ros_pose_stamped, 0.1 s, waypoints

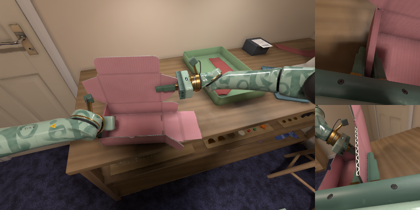R 569 -99 952, 14 98 -14, 99 -14 0, 2. L 537 128 830, 61 -5 -79, -14 -99 -5, 10. Base. Head -11 48. Camera 160 -15 1319, 65 -13 -75, -19 -98 0
right_pose: {position: {x: 0.5685, y: -0.0987, z: 0.9522}, orientation: {x: -0.568, y: -0.495, z: -0.498, w: 0.429}}
right_gripper: {position: 0.0025}
left_pose: {position: {x: 0.5365, y: 0.1283, z: 0.8301}, orientation: {x: 0.943, y: -0.073, z: 0.324, w: 0.001}}
left_gripper: {position: 0.0105}
base: {forward: 0.0000, left: 0.0000, turn_left: 0.000}
head: {pan: -0.193, tilt: 0.845}

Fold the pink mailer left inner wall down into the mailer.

right_pose: {position: {x: 0.5693, y: -0.0986, z: 0.9397}, orientation: {x: -0.574, y: -0.492, z: -0.491, w: 0.433}}
right_gripper: {position: 0.0004}
left_pose: {position: {x: 0.5386, y: 0.1273, z: 0.8183}, orientation: {x: 0.942, y: -0.073, z: 0.326, w: -0.011}}
left_gripper: {position: 0.0197}
base: {forward: 0.0000, left: -0.0001, turn_left: 0.000}
head: {pan: -0.190, tilt: 0.845}
